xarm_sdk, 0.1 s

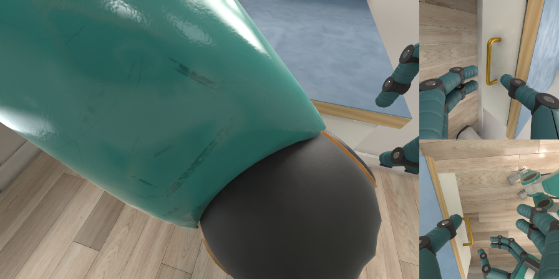R 256 -261 851, -1 0 -100, -82 57 1, 76, tips 0 -47 146, 12 46 147, -12 46 147. L 339 -149 764, 60 -38 -71, 58 -41 71, 31, tips 0 25 146, 12 -23 147, -12 -23 146. Base. Head -17 54. Camera 178 -22 1021, 56 -17 -81, -30 -96 0
right.set_servo_cartesian([255.6, -260.5, 851.5, 179.6, -0.1, -124.5])
right.set_gripper_position(512)
right.move_thumb(0.0, -47.1, 145.9)
right.move_index(11.5, 46.0, 147.0)
right.move_middle(-11.5, 45.9, 146.7)
left.set_servo_cartesian([339.4, -149.1, 764.2, 134.9, -1.4, 56.3])
left.set_gripper_position(206)
left.move_thumb(0.0, 24.8, 145.6)
left.move_index(11.5, -22.9, 146.7)
left.move_middle(-11.5, -22.8, 146.3)
base.move(0.0, 0.0, 0.0)
head.move(-17.2, 53.9)

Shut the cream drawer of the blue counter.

finish()
